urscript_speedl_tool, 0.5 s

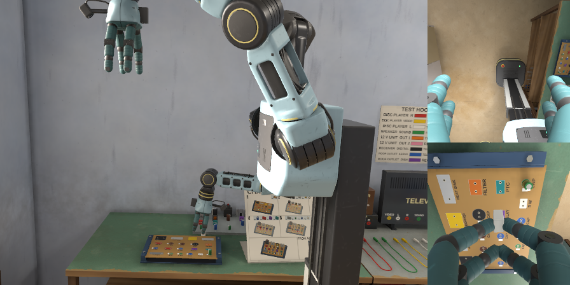R -42 586 1353, -17 98 1, 1 1 -100, 4, tips 19 -10 129, 19 10 130, -19 4 127, -19 -5 127. L -191 -28 772, 0 100 0, -4 0 100, 112, tips 19 66 131, 19 -66 131, -19 -66 131, -19 66 131. Base. Camera 702, 1 17 99, 100 -3 0

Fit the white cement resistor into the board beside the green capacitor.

speedl(in_tool([0.007, 0.056, 0.045, 0.00, 0.00, 0.00]), a=5) # right
rq_move(255) # right
set_thumb([0.000, 0.000, 0.000]) # right
set_index([0.000, 0.000, 0.000]) # right
set_middle([0.000, 0.000, 0.000]) # right
set_ring([0.000, 0.000, 0.000]) # right
speedl(in_tool([0.000, -0.001, 0.000, 0.00, 0.00, 0.00]), a=5) # left
rq_move(0) # left
set_thumb([0.000, 0.000, 0.000]) # left
set_index([0.000, 0.000, 0.000]) # left
set_middle([0.000, 0.000, 0.000]) # left
set_ring([0.000, 0.000, 0.000]) # left
set_base([0.000, 0.000, 0.000])
